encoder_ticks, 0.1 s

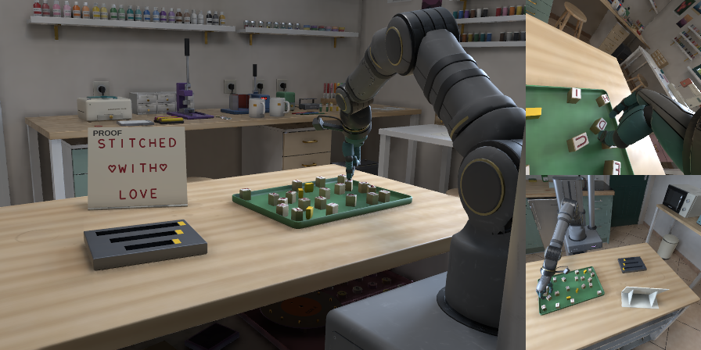R joints 12 44 -14 72 -15 34 42, 602 -251 45, 0 0 -100, 63 -77 0, 16, tips 13 19 104, 13 60 105, 6 37 63. Torso joints 446. Base. Camera -261 568 307, 81 -54 -22, -55 -83 1
2185,2546,1889,2869,1874,2432,2523,16,13,19,104,13,60,105,6,37,63,446,0,0,2048

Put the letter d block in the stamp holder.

2180,2565,1884,2871,1872,2412,2535,16,13,20,104,13,60,105,6,37,63,446,0,0,2048
